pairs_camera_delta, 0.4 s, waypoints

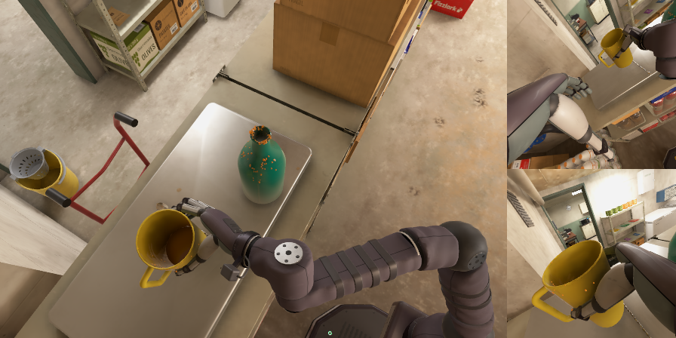R -158 153 660, -81 40 43, -29 -91 30, 94, tips 17 -10 141, 20 99 141, 3 99 141, -13 100 136, -28 95 121. L 1 374 418, 4 42 91, 86 44 -24, 114, tips 15 24 137, 21 -109 141, 4 -109 140, -13 -110 136, -28 -111 118. Camera 2123, -4 -42 -91

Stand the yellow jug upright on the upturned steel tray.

R: position x=-80 y=+14 z=+44 rotation rx=-5.2 ry=-2.5 rz=-4.2 grip=-14 thumb thumb_x=+0 thumb_y=+44 thumb_z=+0 index index_x=+0 index_y=-27 index_z=-1 middle middle_x=+1 middle_y=-14 middle_z=-2 ring ring_x=+1 ring_y=-6 ring_z=+0 | L: position x=+0 y=+0 z=+0
